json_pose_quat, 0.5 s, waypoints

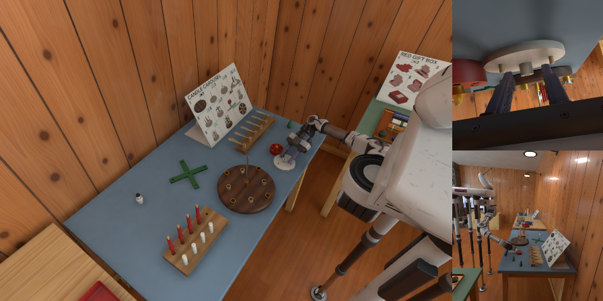R 573 -342 29, 20 79 -58, -97 25 1, 40. Base. Camera 310 548 990, 40 -57 -72, -82 -58 0
{"arm": {"position": [0.573, -0.342, 0.029], "rotation": [0.359, -0.543, 0.704, 0.284], "gripper": 0.040}, "base": [0.000, 0.000, 0.000]}

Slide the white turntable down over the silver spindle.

{"arm": {"position": [0.573, -0.339, 0.024], "gripper": 0.000}}
